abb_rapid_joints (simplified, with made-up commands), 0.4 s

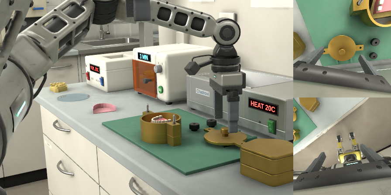R joints 153 7 -100 81 -29 100 -106, 278 29 1249, 0 0 -100, 0 -100 0, 110. L joints -51 138 28 73 129 -71 8, 513 388 971, 0 0 -100, 1 100 0, 110. Torso joints 376. Base. Camera 212 -593 1271, 11 97 -23, 99 -13 -4
T_ROB_R: MoveAbsJ [152.5,6.9,-99.7,80.7,-28.6,99.7,-106.2], v10, fine, tool0;
T_ROB_R: g_MoveTo 110.0;
T_ROB_L: MoveAbsJ [-50.5,138.2,27.9,72.9,129.1,-71.2,7.5], v10, fine, tool0;
T_ROB_L: g_MoveTo 110.0;
Set_torso [375.7];
Set_base [0.0,0.0,0.0];

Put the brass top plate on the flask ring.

T_ROB_L: MoveAbsJ [-52.0,138.0,27.8,73.4,128.6,-69.4,7.8], v20, fine, tool0;
T_ROB_L: g_MoveTo 72.3;
Set_base [-0.1,0.0,0.0];
